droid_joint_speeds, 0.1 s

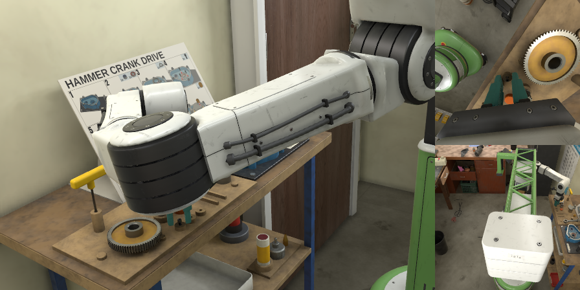R joints 10 83 99 115 -80 -84 2, 469 -349 898, 0 0 -100, 78 -62 0, 22. Torso joints 410. Base. Camera 983 283 1376, -65 -65 -38, -68 73 -7

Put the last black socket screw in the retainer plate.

[0.00, -0.01, 0.01, -0.01, 0.01, 0.01, 0.01, 1.00, 0.000, 0.000, 0.000, 0.00]
